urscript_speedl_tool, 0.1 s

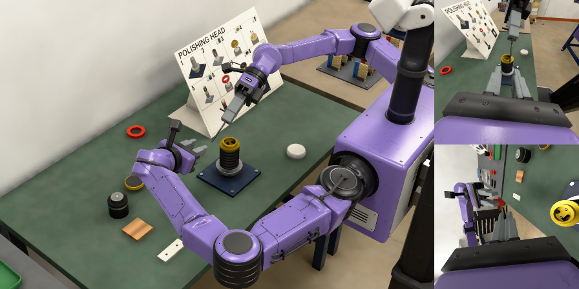R 39 967 1301, -53 48 -70, 4 84 54, 3. L -42 987 1197, 47 38 79, 81 15 -56, 25. Base. Camera 1215, 1 63 78, 100 -1 0

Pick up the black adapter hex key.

speedl(in_tool([0.008, -0.014, -0.042, -0.68, -0.64, -1.55]), a=5) # right
rq_move(254) # right
speedl(in_tool([-0.036, -0.008, -0.104, 0.00, 0.00, 0.00]), a=5) # left
rq_move(187) # left
set_base([0.000, 0.000, 0.00])
